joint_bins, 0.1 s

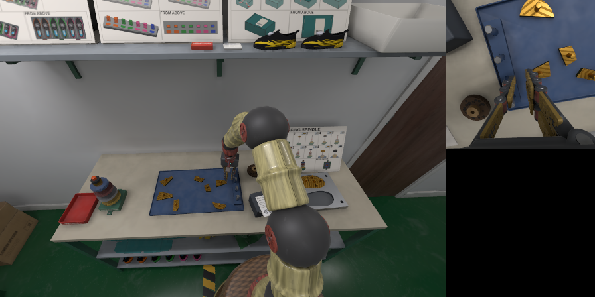R joints 5 26 30 87 0 38 19, 621 -49 98, -1 0 -100, 40 92 -1, 21. Torso joints 257. Base. Camera 56 167 950, 67 -21 -72, -30 -95 0

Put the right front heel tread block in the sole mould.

124 133 127 123 128 128 128 40 128 128 128 128
